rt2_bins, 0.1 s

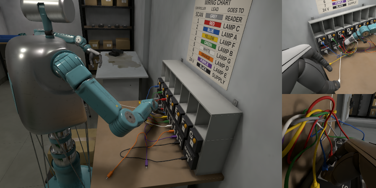R 581 -270 57, 70 -29 -65, 38 92 0, 0, tips 14 36 123, 16 57 125, 6 44 67. L 360 197 289, -23 -46 -86, -83 56 -8, 16, tips 15 -25 124, 16 -68 125, 6 -43 74. Base. Camera -150 -930 692, 57 69 -46, 78 -62 3

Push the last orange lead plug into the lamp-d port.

0 129 127 128 128 128 128 255 128 129 127 128 127 128 128 128 127 128 128 128 128 128 128 212 128 128 128 128 128 128 128 128 128 128 128 128
